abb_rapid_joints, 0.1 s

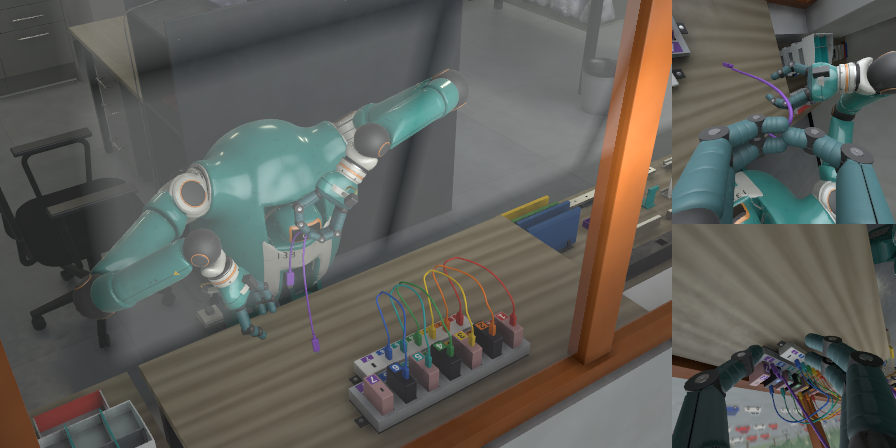R joints 53 71 -9 116 104 -99 -83, 404 -238 184, 9 42 -90, -75 62 22, 46, tips 0 -32 146, 12 31 146, -12 31 147. L joints 133 52 -88 102 -40 45 -40, 386 -115 335, 0 -70 -71, -31 -68 67, 0, tips 0 7 129, 12 -4 130, -12 -4 130. Torso joints 467. Base. Camera 1539 -737 1233, -71 43 -55, 54 84 -4
T_ROB_R: MoveAbsJ [52.7,70.6,-9.3,116.5,103.7,-98.7,-83.0], vmax, fine, tool0;
T_ROB_R: g_MoveTo 45.7;
T_ROB_R: Set_thumb [0.0,-32.1,145.8];
T_ROB_R: Set_index [11.5,30.6,146.5];
T_ROB_R: Set_middle [-11.5,30.9,146.7];
T_ROB_L: MoveAbsJ [133.3,52.5,-88.1,102.2,-40.1,44.8,-40.1], vmax, fine, tool0;
T_ROB_L: g_MoveTo 0.0;
T_ROB_L: Set_thumb [0.0,7.0,129.0];
T_ROB_L: Set_index [11.5,-3.7,130.1];
T_ROB_L: Set_middle [-11.5,-3.6,130.1];
Set_torso [467.1];
Set_base [0.0,0.0,0.0];

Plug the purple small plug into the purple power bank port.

T_ROB_R: MoveAbsJ [52.7,70.6,-9.3,116.6,103.6,-98.6,-82.9], vmax, fine, tool0;
T_ROB_R: Set_thumb [0.0,-31.6,145.8];
T_ROB_R: Set_index [11.5,30.1,146.4];
T_ROB_R: Set_middle [-11.5,30.4,146.7];
T_ROB_L: MoveAbsJ [133.5,52.6,-88.3,102.4,-40.3,44.4,-39.8], vmax, fine, tool0;
T_ROB_L: Set_thumb [0.0,-4.2,120.8];
T_ROB_L: Set_index [11.5,5.8,124.0];
T_ROB_L: Set_middle [-11.5,5.3,124.1];
Set_base [-0.8,0.2,0.0];
